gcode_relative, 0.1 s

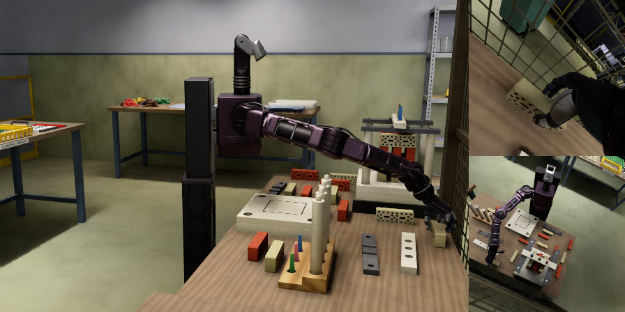R 677 -324 44, 0 0 -100, 97 -25 0, 44, tips 13 11 104, 20 67 105, 5 68 105, -8 33 56, -18 33 50. Base. Camera 54 -1770 586, -2 98 -21, 100 2 0

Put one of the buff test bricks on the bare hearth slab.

G91 G1 X0.0 Y0.0 Z0.0 A0.0 B0.0 C0.0 S26.6
M100 (thumb) -0.1 13.2 0.0
M100 (index) 0.0 -12.4 0.0
M100 (middle) 0.0 -12.2 0.0
